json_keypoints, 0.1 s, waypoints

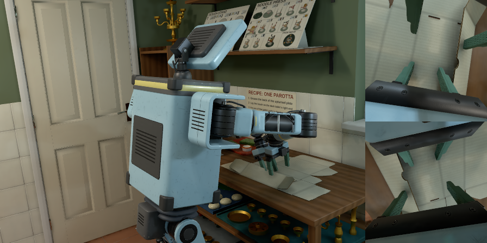R 494 -47 55, 15 0 -99, 99 1 15, 101. L 512 25 18, 1 -44 -90, -100 0 -1, 59. Base. Camera -679 -1137 650, 50 84 -21, 85 -53 -7
{"right": {"points": [475.4, -47.9, 173.6, 434.3, -48.0, 45.8, 553.6, -46.8, 64.4]}, "left": {"points": [510.8, 77.6, 126.0, 472.5, 25.3, 17.6, 551.5, 25.1, 18.5]}, "base": [0.0, 0.0, 0.000]}

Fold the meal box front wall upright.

{"right": {"points": [461.4, -49.1, 203.0, 426.0, -49.1, 73.6, 543.4, -48.6, 96.8]}, "left": {"points": [507.4, 76.3, 113.3, 468.2, 25.0, 4.5, 548.2, 24.6, 5.3]}, "base": [0.2, 0.0, 0.000]}
